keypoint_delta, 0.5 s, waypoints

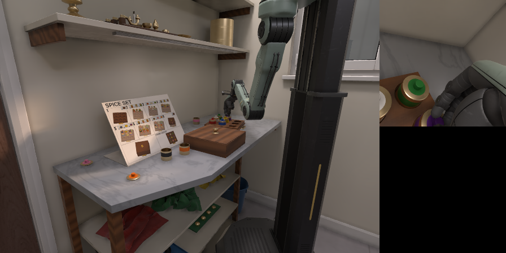R 294 327 1528, 0 100 0, -11 0 99, 7, tips 19 42 148, 31 69 149, 8 68 149, -14 51 67. Base. Camera 402, 0 27 96, 100 0 0

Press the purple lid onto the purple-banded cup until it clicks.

R486476478506500487495500512t500492500i500508500m500509500r500499503 B500500500
